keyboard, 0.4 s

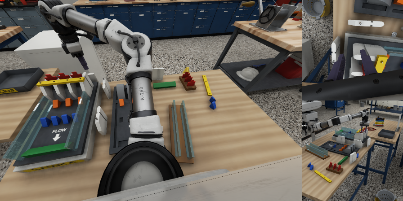R -356 307 488, -1 100 -1, 50 -1 -86, 36. Base. Head -10 52. Camera 508, 0 78 62, 100 0 0

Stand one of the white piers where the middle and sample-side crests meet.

> a59 f36 w41 e15
